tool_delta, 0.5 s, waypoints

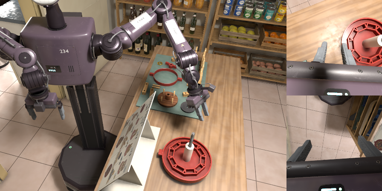R -389 759 648, 0 100 0, 100 0 3, 110. L 299 823 718, 38 85 -37, -69 0 -72, 33. Base. Camera 1856, 1 70 72, 100 -2 0

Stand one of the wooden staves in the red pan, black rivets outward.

R500500500500500500500 L470385471532483442500 B500500500
